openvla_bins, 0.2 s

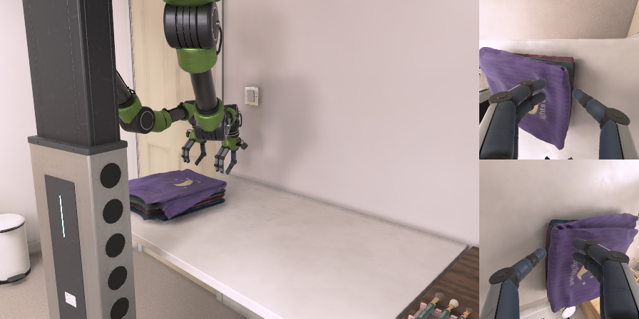R -65 41 1688, -26 96 -4, -54 -18 -82, 39, tips 0 -29 146, 12 28 146, -12 27 147. L -214 4 1825, -26 96 -4, 70 22 68, 40, tips 0 29 146, 12 -28 147, -12 -28 147. Base. Camera 590, 1 -97 -25

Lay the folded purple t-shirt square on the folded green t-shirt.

128 121 126 128 128 128 79 128 128 128 128 128 128 128 128 128 128 121 126 128 128 128 81 128 128 128 128 128 128 128 128 128 128 128 128
